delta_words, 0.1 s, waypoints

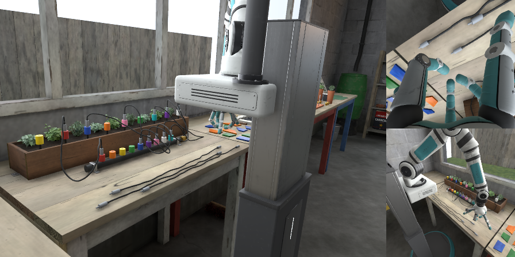R 164 359 1391, 0 100 0, -87 0 50, 21, tips 0 -18 133, 108 -35 134, 11 15 133, -11 15 133, -112 -37 129. Base. Camera 455, 1 25 97, 100 -5 0

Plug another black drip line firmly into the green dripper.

R right 7 down 45 away 8 ccw 1 open 1t500499500i504499496m500500500r500500500l500500500 B500500500
